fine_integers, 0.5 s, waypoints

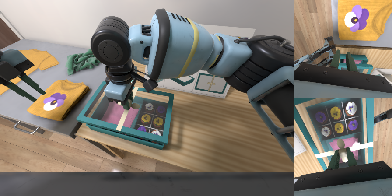R 425 66 128, 0 1 -100, -97 26 0, 23. L 428 357 171, -7 -15 -99, 90 -43 0, 20. Base. Head 0 53. Camera 214 0 438, 60 0 -80, 0 -100 0
42457,6633,12779,-19114,24906,99,2300,42802,35679,17080,25721,16229,-2177,1981,0,0,0,5,9287

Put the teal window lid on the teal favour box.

42486,6530,11504,-19056,24844,252,0,42798,35668,17082,25723,16230,-2177,1981,1,4,-1,6,9283
